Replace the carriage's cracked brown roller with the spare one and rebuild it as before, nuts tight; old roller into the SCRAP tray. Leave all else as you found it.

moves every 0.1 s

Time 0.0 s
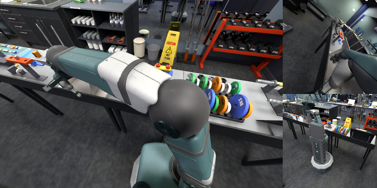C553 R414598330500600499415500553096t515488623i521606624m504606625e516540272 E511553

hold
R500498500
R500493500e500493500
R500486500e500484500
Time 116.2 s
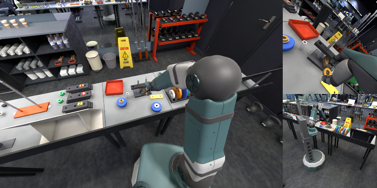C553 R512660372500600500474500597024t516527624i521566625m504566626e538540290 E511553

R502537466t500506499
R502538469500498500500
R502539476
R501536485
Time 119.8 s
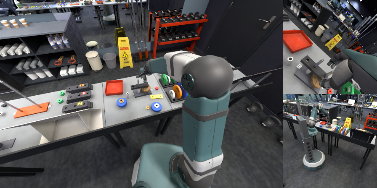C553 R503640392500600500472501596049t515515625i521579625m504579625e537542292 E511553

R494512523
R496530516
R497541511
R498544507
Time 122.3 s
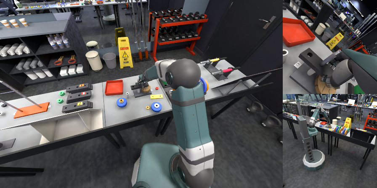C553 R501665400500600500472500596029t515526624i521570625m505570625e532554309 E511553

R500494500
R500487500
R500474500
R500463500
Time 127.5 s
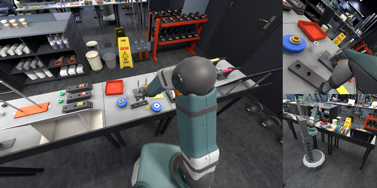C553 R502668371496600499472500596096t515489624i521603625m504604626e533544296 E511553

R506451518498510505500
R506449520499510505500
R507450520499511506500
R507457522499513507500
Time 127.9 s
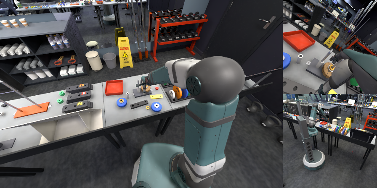C553 R504646379487599498487500599096t515489624i521604625m504604626e538539287 E511553

R508465525500514509500
R510478529500515509500
R511489532500515509500
R511500530501515510500
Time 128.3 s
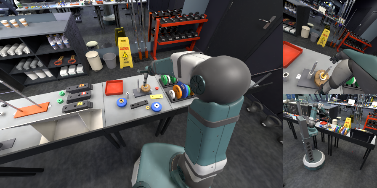C553 R507636391474597502509501600096t515489624i521604625m504604626e539539288 E511553

R509509526502514510500
R507519520502511508500
R506530515502507505500
R504542510502504503500
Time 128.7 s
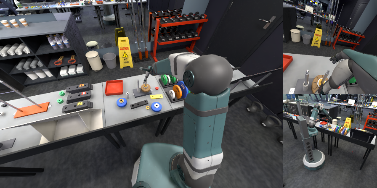C553 R509643400464593509525501597096t515489624i521604625m504604626e539544297 E511553

R503551505501502502500
R502553502
R501551501500501501500
R501542500
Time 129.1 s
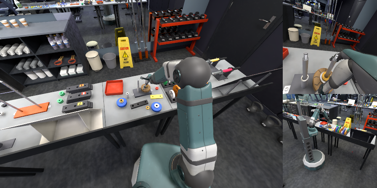C553 R510665402463592510527501596096t515489624i521604625m504604626e537553309 E511553

R501531500
R501521500
R501513500
R501506500
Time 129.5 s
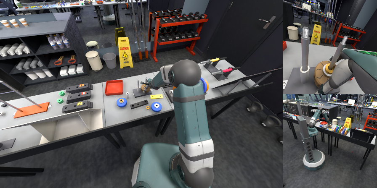C553 R510675402462592510528501596096t515489624i521604625m504604626e536559314 E511553

hold
R500500500
Rt500507501i500495501m500496500
hold
Rt500506500i500495500m500496500
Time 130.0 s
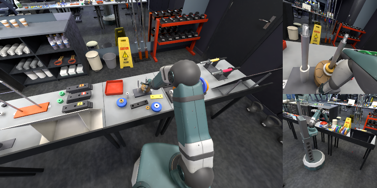C553 R510676402462592510528500596089t516496625i521599626m504601626e536559314 E511553

Rt500504500i500497500m500496500
Rt499504500i500497500m500496500
Rt499500500i500499500m500496500
Ri500501500m500496500
Rt500505501i500498500m500499500
Rt501516501i500492501m500497500
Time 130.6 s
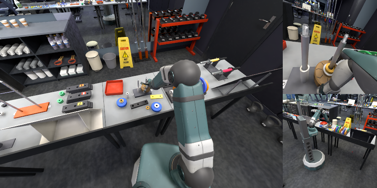C553 R510676402462592510528500596083t515498624i521596626m504596626e536559314 E511553

Rt501525501i499486502m500494500
Rt501526500i499485502m500492500
Ri499484501m500491500
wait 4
R501500500
hold
hold
R501495500
R501490500
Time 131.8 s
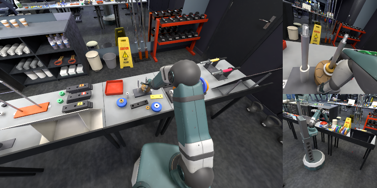C553 R510675402462592510528501596080t515500625i521595626m504596626e536559314 E511553

R501483500
R501477500
R501469500
R500462501
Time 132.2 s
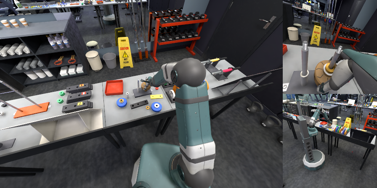C553 R510667402462592510528501596080t516500625i521595626m504596626e537554310 E511553

R500458500
R501457500
R501456500
R501457501
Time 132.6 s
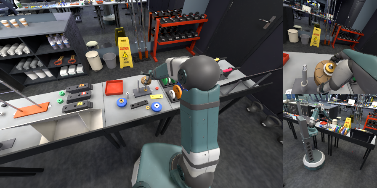C553 R510650402462592510528501596080t516500625i521595626m504596626e539547301 E511553

R501460501
R500465500
R500473500
R500481500
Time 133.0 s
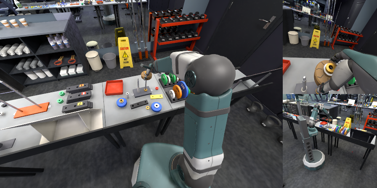C553 R510636402462592510528500596080t515500625i521595626m504596626e540542294 E511553

R500489500
hold
Rt500525499m501492500
hold
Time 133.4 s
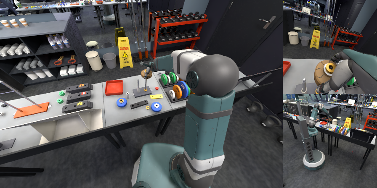C553 R510634402462592510528501596080t515500625i521595626m504596626e540542293 E511553

R499498500
R495495500501499500500
R489493501501498500500
R480494503500496500500
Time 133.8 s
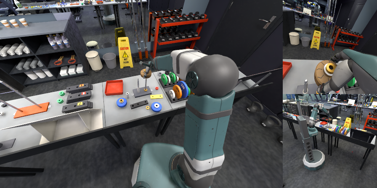C553 R508632402462592511526500596080t514501624i521595626m504596626e540542293 E511553

R471497504500495500500
R463500505500494500500
R459503504500493500500
R459507505500493500500t503524500
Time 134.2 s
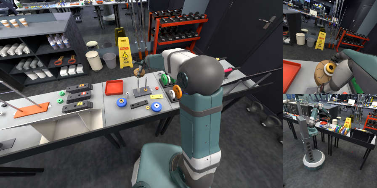C553 R493632404462592507518500598080t514501624i521595626m504596626e535545297 E511553

R460512505500494500500
R461518504500494501500
R462522504500495501500
R464524504500495501500
